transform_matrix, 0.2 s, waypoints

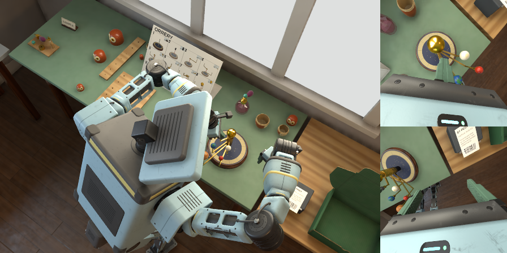R 447 -340 301, -1 0 -100, 0 -100 0, 110. L 449 -66 206, 32 -32 -89, -72 -69 -1, 0. Base. Camera -150 -503 1635, 32 35 -88, 76 -65 2
right matrix: 1.000 -0.001 -0.014 0.447 -0.001 -1.000 0.001 -0.340 -0.014 -0.001 -1.000 0.301; gripper: 0.110
left matrix: 0.616 -0.720 0.319 0.449 -0.643 -0.694 -0.324 -0.066 0.455 -0.005 -0.890 0.206; gripper: 0.000
base: 0.000 0.000 0.000

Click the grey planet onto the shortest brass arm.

right matrix: 1.000 -0.002 -0.013 0.447 -0.002 -1.000 0.001 -0.339 -0.013 -0.001 -1.000 0.302
left matrix: 0.618 -0.720 0.316 0.449 -0.643 -0.694 -0.326 -0.066 0.453 -0.002 -0.891 0.210; gripper: 0.028
